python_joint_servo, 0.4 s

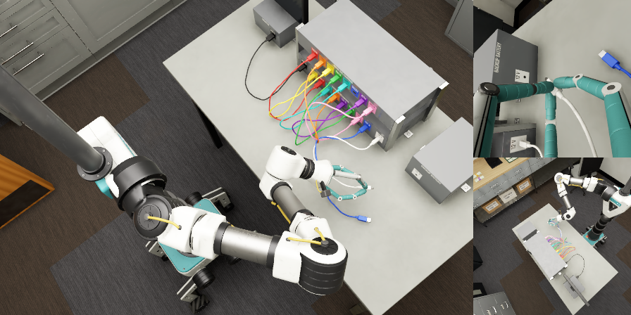R joints 106 58 -146 134 22 -93 -41, 537 -398 110, 57 -57 -59, -41 42 -81, 3, tips 0 -4 196, 9 3 198, -10 3 198. Torso joints 397. Base. Camera 144 -611 1428, 11 38 -92, 79 -60 -15
arm.servo_j([1.850, 1.012, -2.548, 2.344, 0.376, -1.622, -0.711])
arm.gripper.move(0.003)
arm.move_thumb(0.000, -0.004, 0.196)
arm.move_index(0.009, 0.003, 0.198)
arm.move_middle(-0.010, 0.003, 0.198)
torso.move(0.397)
base.move(0.000, 0.000, 0.000)

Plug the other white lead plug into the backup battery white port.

arm.servo_j([1.842, 1.350, -2.579, 2.016, -0.159, -0.767, -1.131])
arm.gripper.move(0.020)
arm.move_thumb(0.000, 0.006, 0.192)
arm.move_index(-0.020, -0.008, 0.185)
arm.move_middle(0.020, -0.007, 0.184)
